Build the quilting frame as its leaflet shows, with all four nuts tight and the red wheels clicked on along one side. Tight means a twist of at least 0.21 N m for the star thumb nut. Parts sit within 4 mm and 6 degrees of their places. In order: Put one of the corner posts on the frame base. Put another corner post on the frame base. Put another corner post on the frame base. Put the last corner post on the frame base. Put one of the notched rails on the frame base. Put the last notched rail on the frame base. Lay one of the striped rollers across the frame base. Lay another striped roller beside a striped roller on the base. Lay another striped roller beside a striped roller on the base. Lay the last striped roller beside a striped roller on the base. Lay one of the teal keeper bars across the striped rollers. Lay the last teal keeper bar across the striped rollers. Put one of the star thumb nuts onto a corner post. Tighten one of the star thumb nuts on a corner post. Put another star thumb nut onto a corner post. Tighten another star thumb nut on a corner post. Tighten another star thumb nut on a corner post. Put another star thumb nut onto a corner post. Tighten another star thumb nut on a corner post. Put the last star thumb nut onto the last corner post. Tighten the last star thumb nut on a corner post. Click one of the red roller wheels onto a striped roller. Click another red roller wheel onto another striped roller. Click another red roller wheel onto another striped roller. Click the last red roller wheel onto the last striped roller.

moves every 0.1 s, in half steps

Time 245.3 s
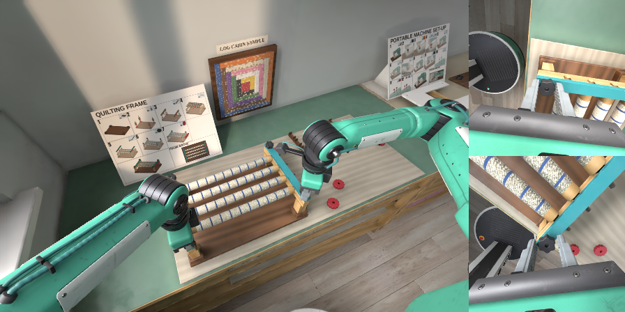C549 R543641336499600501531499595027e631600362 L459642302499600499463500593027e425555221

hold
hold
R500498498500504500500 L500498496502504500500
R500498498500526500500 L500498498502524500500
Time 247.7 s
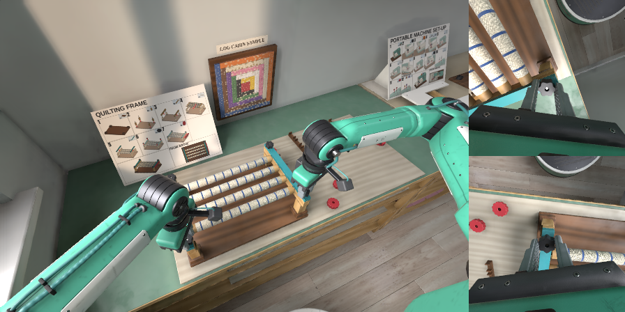C549 R544642336500600500416500445027e631599362 L459642302500600500469500405027e418574219

R498500496500610500500 L498500498500610500500
R498500498500610500500 L500500496500610500500
R498500498500610502500 L500500496500610500500e498510500
R500500498500608502500 L500500498500610500500
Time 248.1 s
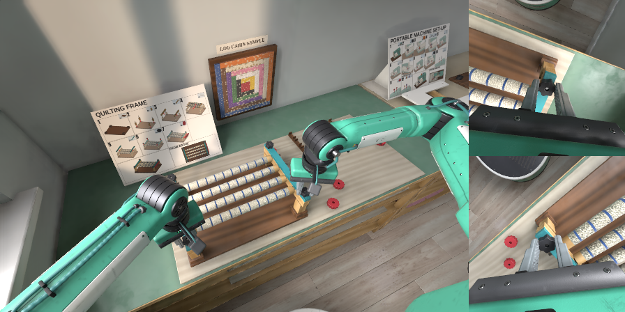C549 R543642336500600500402500522027e631599362 L459642301500600501410500456027e417576219

R500500498500606502500 L500498498498606500500
R500498498500590500500 L500498498498590500500e500510504
R500498498500568500500 L500498498500568500500
R500498498500538500500 L500498496500538500500
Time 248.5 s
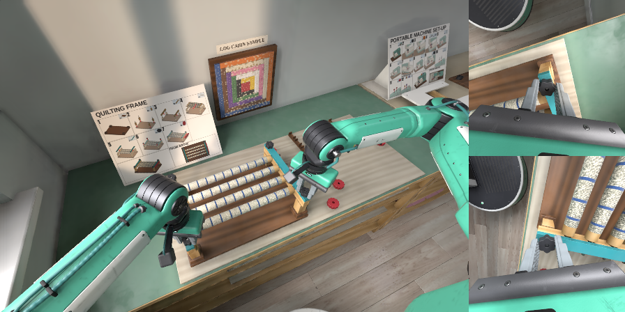C549 R543642336499600500431499572027e631599362 L459642302500600500401500513027e417578219

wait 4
L500498498
hold
R502500498
hold
